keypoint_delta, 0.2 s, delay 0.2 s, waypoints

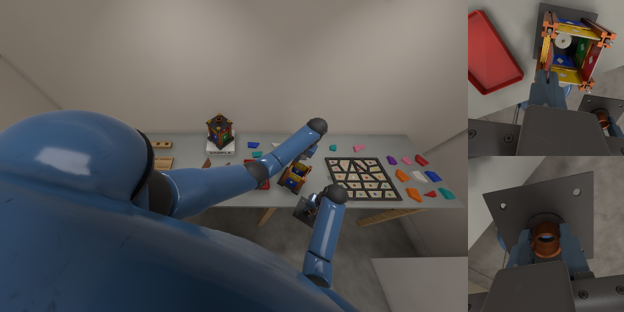R 371 769 199, 0 100 0, 81 0 -59, 33. L 323 666 430, 0 100 -1, 81 0 -59, 2. Base. Camera 891, 0 83 56, 100 0 0

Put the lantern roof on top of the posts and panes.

R503500499526500481473500519 L497500508496501503503501498 B500500500
